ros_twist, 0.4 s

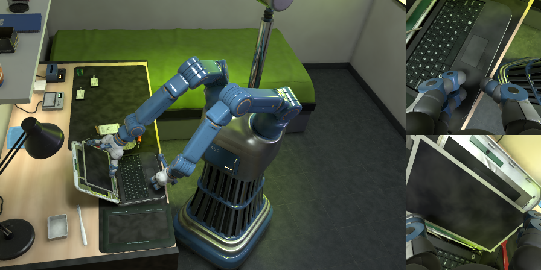R 601 -337 117, 48 -43 -77, -25 -90 35, 115, tips 0 -83 108, 15 82 110, -15 81 110. L 491 -109 54, -9 -54 -83, -98 21 -3, 21, tips 0 22 116, 15 -20 117, -18 -23 119. Camera 1386 570 1324, -65 -37 -67, -56 82 9

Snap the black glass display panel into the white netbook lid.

right_twist: {linear: {x: 0.000, y: 0.010, z: -0.010}, angular: {x: -0.49, y: 0.45, z: 0.82}}
right_gripper: {position: 0.115}
right_thumb: {thumb_x: 0.000, thumb_y: 0.000, thumb_z: 0.000}
right_index: {index_x: 0.000, index_y: 0.000, index_z: 0.000}
right_middle: {middle_x: 0.000, middle_y: 0.000, middle_z: 0.000}
left_twist: {linear: {x: 0.000, y: 0.000, z: 0.000}, angular: {x: 0.00, y: 0.00, z: 0.00}}
left_gripper: {position: 0.026}
left_thumb: {thumb_x: 0.000, thumb_y: 0.000, thumb_z: 0.000}
left_index: {index_x: 0.000, index_y: 0.000, index_z: 0.000}
left_middle: {middle_x: 0.003, middle_y: 0.004, middle_z: 0.000}
